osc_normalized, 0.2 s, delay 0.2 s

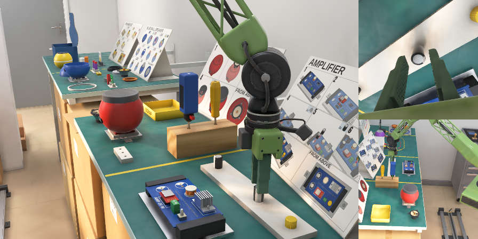R 974 -4 961, 0 0 -100, 27 -96 0, 34. Base. Camera 967 -709 1333, -21 93 -31, 98 22 -1

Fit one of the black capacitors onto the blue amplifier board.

[-0.001, -0.001, -0.026, 0.000, 0.000, 0.000, 0.35, 0.000, 0.000, 0.000]
